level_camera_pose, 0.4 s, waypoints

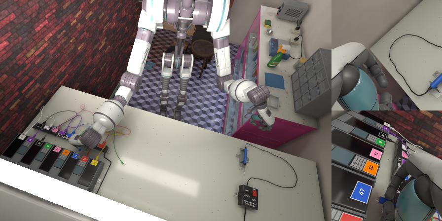R -488 1043 317, -10 99 -8, -90 -6 42, 0, tips 24 44 133, 28 71 136, 9 56 78. L 611 902 425, 1 100 0, -84 1 54, 3, tips 24 -41 133, 27 -75 135, 9 -55 93. Base. Camera 1102, 4 86 50, 100 -5 0
R378761329490599492410494542000t500500500i500500500m500500500 L653725356501600500416501554003t500500500i500500500m500500500 B500500500

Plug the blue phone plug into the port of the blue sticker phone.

R378761328490599492409494542000t501510495i501489494 Lt500500501i500500501m500500501
